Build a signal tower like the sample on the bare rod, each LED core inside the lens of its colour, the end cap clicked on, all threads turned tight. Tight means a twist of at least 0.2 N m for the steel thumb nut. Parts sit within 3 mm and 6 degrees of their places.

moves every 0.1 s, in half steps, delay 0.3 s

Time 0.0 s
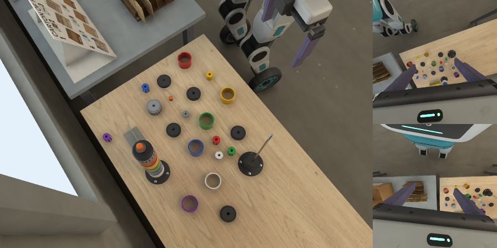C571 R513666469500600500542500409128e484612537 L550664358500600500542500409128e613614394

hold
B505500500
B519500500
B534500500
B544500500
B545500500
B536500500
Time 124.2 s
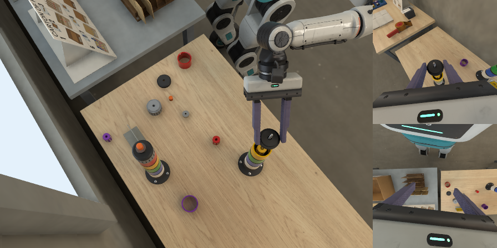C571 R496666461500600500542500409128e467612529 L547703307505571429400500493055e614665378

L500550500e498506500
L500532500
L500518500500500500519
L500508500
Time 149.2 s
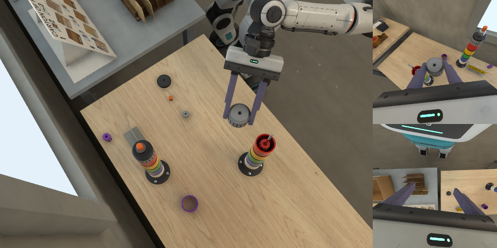C571 R496666461500600500542500409128e467612529 L530689317482571432403499525055e611667377

L552500466498494500500
L533506478
L517504489500498500500
L505500497500498500500
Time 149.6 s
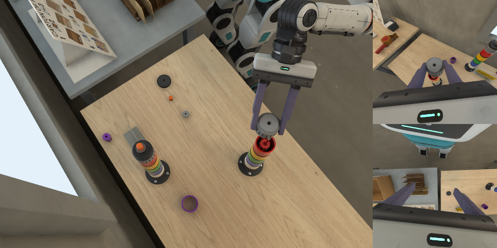C571 R496666461500600500542500409128e467613529 L544685308486571431402500520055e616670380

hold
hold
L498510502
L500520502
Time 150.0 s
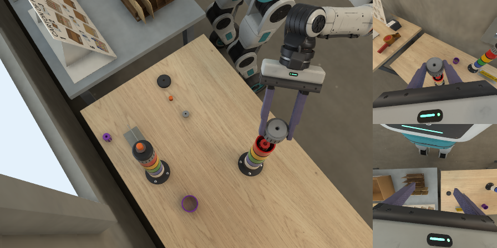C571 R496666461500600500542500409128e467613529 L546685306487571431402500519055e617671381

L500522502
L500524502
L500534500e507514507
L500546500
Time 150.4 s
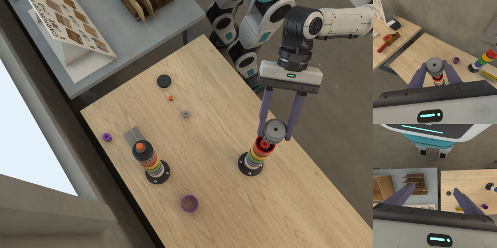C571 R496666461500600500542500409128e467613529 L546688307487571431402500519055e617671381

L500560500
L500570500
L500562500
L500546500
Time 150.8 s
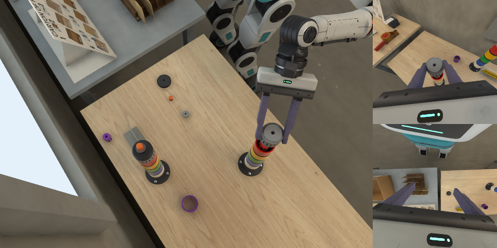C571 R496666461500600500542500409128e467612529 L546699307487571431402500519055e620673384

L500528502
L500518502500500500520e502506502
Le502510502
L500502500
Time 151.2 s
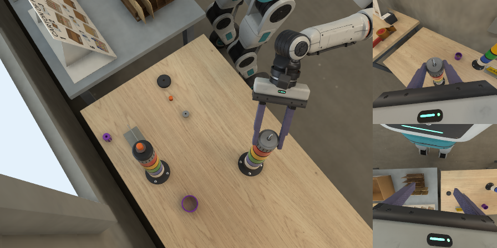C571 R496666461500600500542500409128e467612529 L546709307487571431402500519055e622674386

hold
hold
hold
L504494519
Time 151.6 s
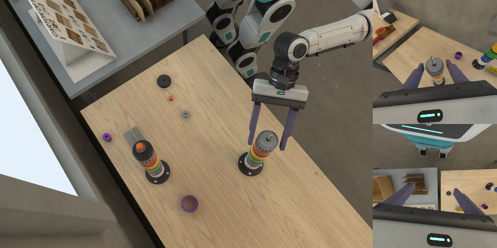C571 R496666461500600500542500409128e467613529 L546710307487571431402500519075e622675386

L508488542500500500504
L510484569
L507484585500502500500
L482504586500506500500e509510514
L451528578500510500500e493500494
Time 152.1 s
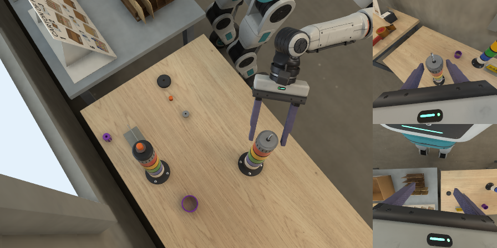C571 R496666461500600500542500409128e467613529 L547709313487571430402500519075e625676389

L431544565502512500500e477486475
L425550556502512500500e465474462
L424552552502512500500
L422554549500512500500e440454447
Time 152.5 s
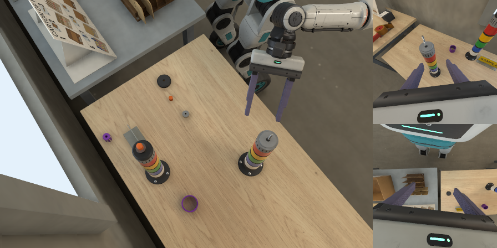C571 R496666461500600500542500409128e467613529 L543710329484570430403500523075e626677390

L422556549500512500500e428444442
L424556550502514500500e417452448
L426552554502514500500e411468455
L428552561502514500500e403480464
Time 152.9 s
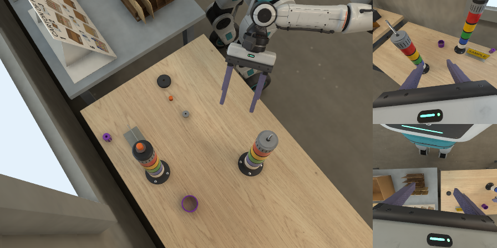C571 R496666461500600500542500409128e467613529 L527721340478570432405500531079e616670380

L432550563502514500500e398488471
L433548566500514500500e395496474
Re504494503 L435546568500514500500e393506484
L434546570502514500500e393512494
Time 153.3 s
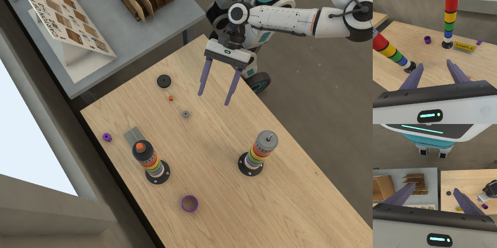C571 R496666461500600500542500409128e467613529 L510733352472570435408500540079e596662370

L434544570502514500500e395518503
L434544570500514500500e396524511
L432544570500514500500e398528520
L433546568500512500500e405526523
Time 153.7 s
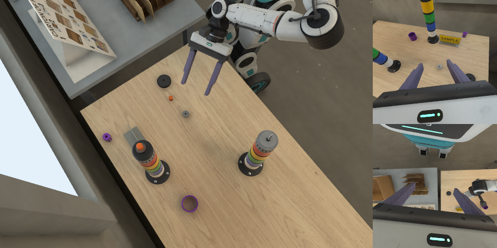C571 R496666461500600500542500409128e467612529 L494745369464571439414500550079e566664367

R500500500 L436550564502512500500e414532531
L436554560502512500500e423536535
L444556552500510500500
L453554537500508500500
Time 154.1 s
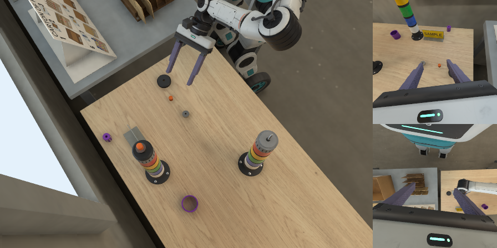C571 R496666461500600500542500409128e467612529 L481753382460570442418501557079e549668371

L469546520502508500500
L484532507
L494516501
hold
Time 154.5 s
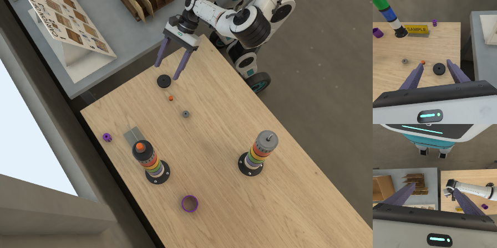C571 R496666461500600500542500409128e467612529 L469766393456571444422501563079e534677379

hold
hold
L497512493
L495526487
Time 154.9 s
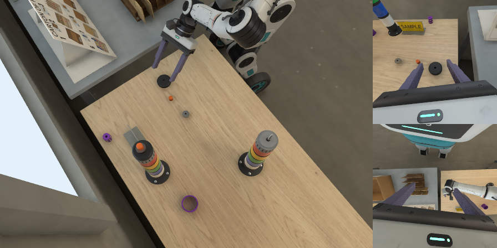C571 R496666461500600500542500409128e467612529 L467770394454571446424500565079e533679380

L493536486
L492540488e492516511
L497536493
L498524498500502500473
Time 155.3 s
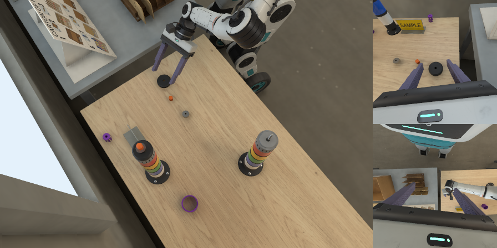C571 R496666461500600500542500409128e467612529 L466775392454571446424500565079e533682381

L500514500
L500506500
hold
hold
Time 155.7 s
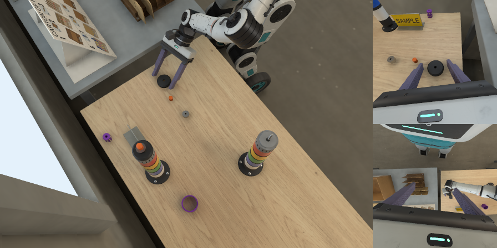C571 R496666461500600500542500409128e467612529 L465781391454571446424500565067e532684382

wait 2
L500480500
L502456498500498500500
L513432484500494500500e517458477
L526418471500490500500e529446469
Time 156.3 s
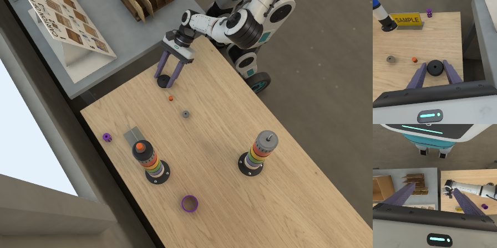C571 R496666461500600500542500409128e467612529 L465780391454571447424500565056e532684382

L541416459500486500500
L549422451498486500500
L554428444498486500500
L555432442500484500500
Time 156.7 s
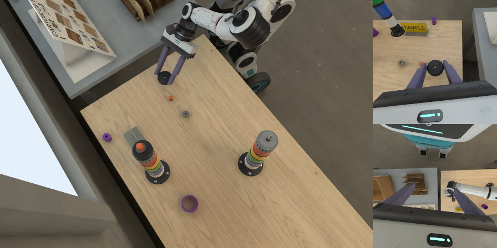C571 R496666461500600500542500409128e467612529 L468767388456571445422500562056e536676377

L557432440500482500500e574462477
L557434440498482500500e571462482
L559436441498484500500e579468486
L560436439498484500500
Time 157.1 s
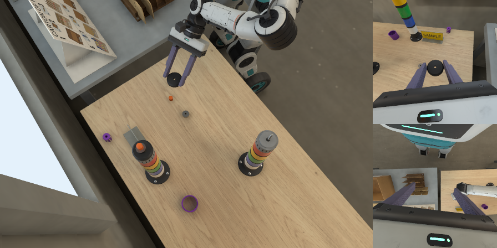C571 R496666461500600500542500409128e467612529 L481749375463571440415499552056e555665368

L558434438500482500500
L557434440500480500500
L557434440498482500500
L559434441498482498500
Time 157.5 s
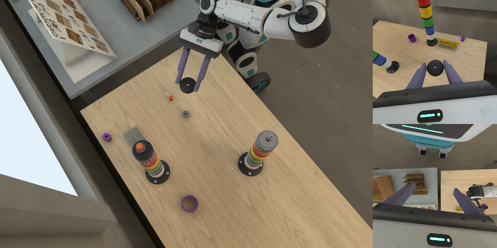C571 R496666461500600500542500409128e467612529 L492736364470571436410500543056e569660366

L559434441500482500500
L558432438500482500500
L558432438498482500500
L557434440498482500500
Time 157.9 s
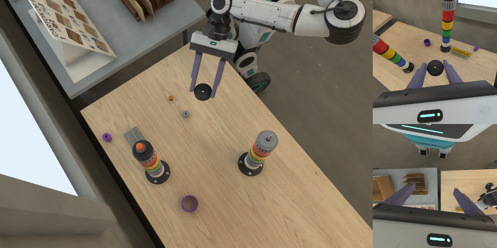C571 R496666461500600500542500409128e467612529 L505722351479571433405500530056e587659368

L558436438498482500500
L558436438500482500500
L560436439500482500500
L560436439498484500500
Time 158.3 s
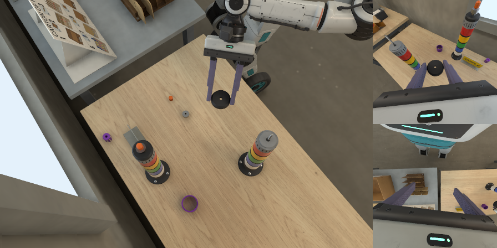C571 R496666461500600500542500409128e467612529 L519706336489571430401500516056e602661372

L560438437498486500500e512512509
L560446437498486500500e509512506
L560468439498486500500e511514508
L555488442498488500500
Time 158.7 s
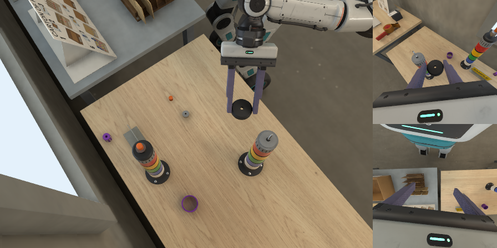C571 R496666461500600500542500409128e467612529 L531693324496571430400500505056e606662374

L542500456498492500500
L526506473
L513504488
L503500496500498500500
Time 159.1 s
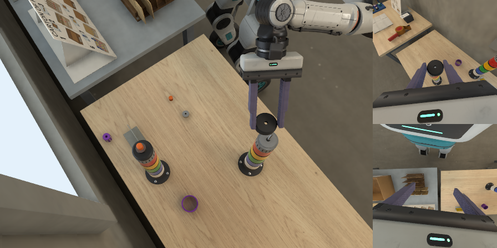C571 R496666461500600500542500409128e467612529 L545686309504571430400500494056e610665376

hold
hold
L500512500
L500522500
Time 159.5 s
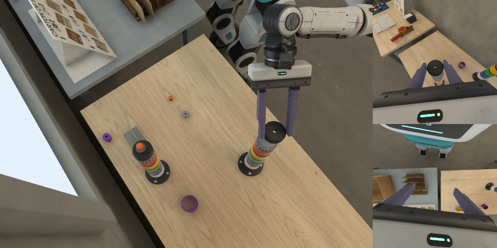C571 R496666461500600500542500409128e467612529 L547686307505571429400500493056e610666377

L500524500
L500522502
L500530502
L500540500
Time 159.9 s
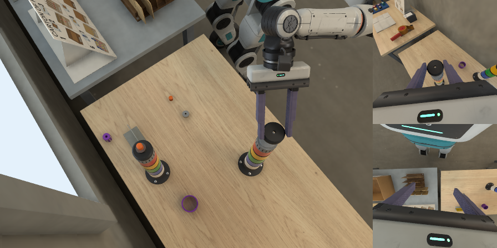C571 R496666461500600500542500409128e467612529 L547689307505571430400500492056e611666377

L500544500
L500540500
L500530500
L500518500500502500519
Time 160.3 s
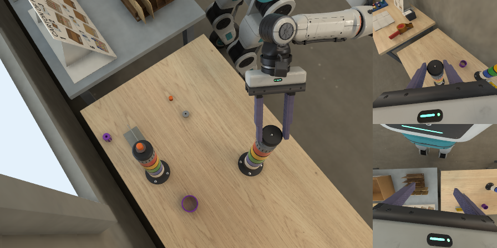C571 R496666461500600500542500409128e467612529 L547697307505571429400500492056e613667378

L500508500
L500502500500500500500
hold
hold
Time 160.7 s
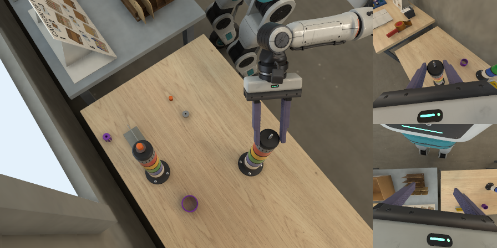C571 R496666461500600500542500409128e467612529 L547702307505571429400500493056e614667379

hold
hold
hold
L498494522
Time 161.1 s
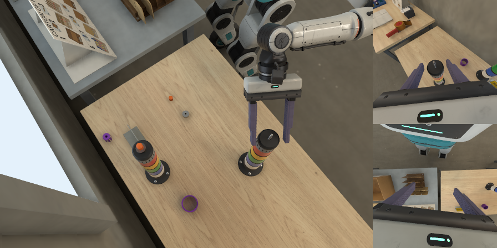C571 R496666461500600500542500409128e467612529 L547703307505571429400500493075e614667379

L495488546500500500474
L491486574e504510503
L483490590500502500500
L466516585500508500500
L449546571502510498500
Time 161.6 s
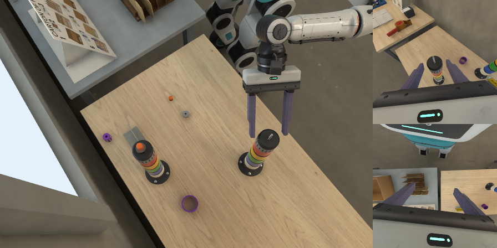C571 R496666461500600500542500409128e467612529 L546701314505571429400500493075e615667379

L437568556502512498500
L431576547502514500500
L430580541502514500500
L431580537500514500500
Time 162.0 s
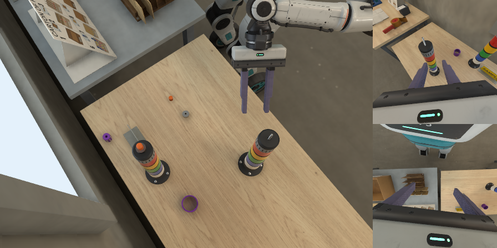C571 R496666461500600500542500409128e467612529 L536708332500570429400500500049e611666377

L431580537500516500500e430482473
L431578537502516500500e421484476
L433576539502516500500e417490479
L432576541502516500500
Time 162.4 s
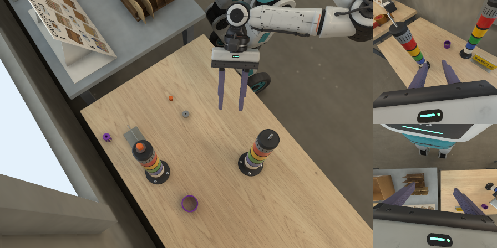C571 R496666461500600500542500409128e467612529 L521726341493570429401501511049e596661370

L432576543502516500500
L432578543502514500500
L435578540500514502500
L435578536500514502500
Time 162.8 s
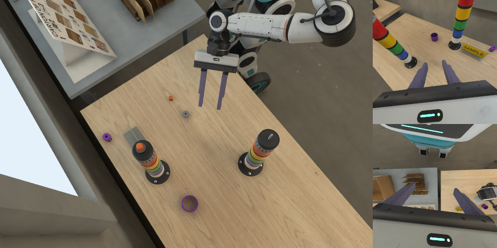C571 R496666461500600500542500409128e467611529 L506743350485571431402501522049e576661367

L445578527502512500500
L456574517502510500500e442532515
L472558506500508500500e463524511
L488538500500506500500e482516507
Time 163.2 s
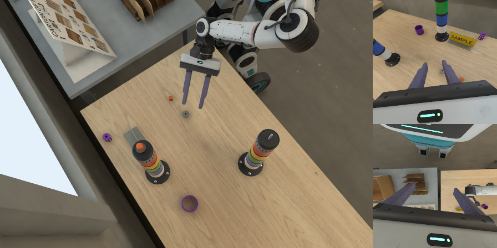C571 R496666461500600500542500409128e467611529 L492760357479571432405500531049e558669368

L496518497
hold
hold
hold
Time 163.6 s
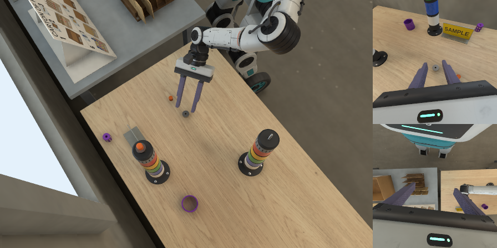C571 R496666461500600500542500409128e467612529 L488770358476570433406500535049e552673370

L498512491
L497524485
L497536485
L497540487
L498534491
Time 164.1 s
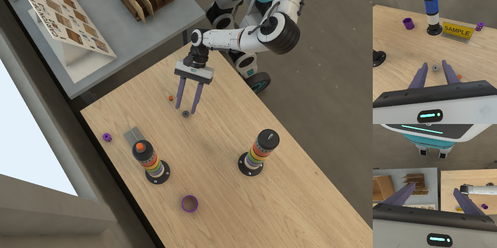C571 R496666461500600500542500409128e467612529 L488771357476571434406500535049e552673370

L498524498502500500472
L500514500
hold
L500502500
